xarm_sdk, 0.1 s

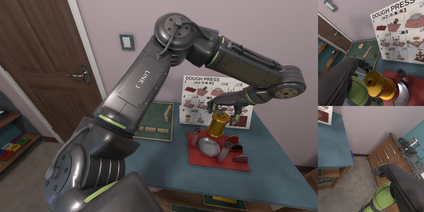R 423 -296 251, 0 0 -100, 100 0 0, 96, tips 15 -12 123, 21 106 124, 4 106 125, -13 107 122, -28 104 102. L 504 186 238, 0 0 -100, 1 -100 0, 74, tips 15 -2 124, 23 -92 125, 7 -91 125, -10 -40 66, -21 -39 59. Base. Head 51 38. Camera 77 65 573, 50 61 -62, 77 -63 0
right.set_servo_cartesian([423.0, -296.4, 251.0, -179.9, -0.1, 90.0])
right.set_gripper_position(850)
right.move_thumb(15.0, -12.0, 123.1)
right.move_index(21.1, 105.6, 124.2)
right.move_middle(4.0, 106.3, 125.3)
right.move_ring(-12.5, 106.7, 121.6)
right.move_little(-28.1, 104.4, 102.2)
left.set_servo_cartesian([503.5, 185.8, 237.7, -179.8, 0.0, 0.3])
left.set_gripper_position(660)
left.move_thumb(14.9, -2.0, 124.3)
left.move_index(23.3, -91.5, 125.2)
left.move_middle(6.7, -91.4, 125.4)
left.move_ring(-9.7, -40.2, 66.0)
left.move_little(-21.0, -39.5, 59.3)
base.move(0.0, 0.0, 0.0)
head.move(50.8, 38.1)

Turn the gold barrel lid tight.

right.set_servo_cartesian([423.0, -296.5, 251.0, -179.9, 0.0, 90.0])
left.set_servo_cartesian([503.3, 185.9, 237.8, -179.8, 0.0, 0.3])
left.set_gripper_position(535)
left.move_thumb(14.9, -8.0, 125.3)
left.move_index(23.3, -88.5, 126.2)
left.move_middle(6.7, -88.4, 125.4)
left.move_ring(-9.7, -40.3, 65.9)
left.move_little(-21.4, -39.2, 58.9)
